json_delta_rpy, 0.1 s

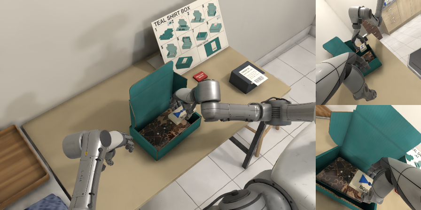R 586 -47 114, -1 -1 -100, 100 4 -1, 50, tips 13 16 134, 25 83 136, 7 83 135, -11 83 131. L 560 270 138, 1 -10 -99, -10 99 -10, 65, tips 12 -10 134, 25 -92 136, 6 -92 135, -12 -93 131. Base. Camera 12 555 1148, 49 -41 -77, -63 -77 1

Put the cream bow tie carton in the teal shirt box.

{"right": {"position": {"x": 5.4, "y": 3.0, "z": -7.6}, "grip": 0.35}}
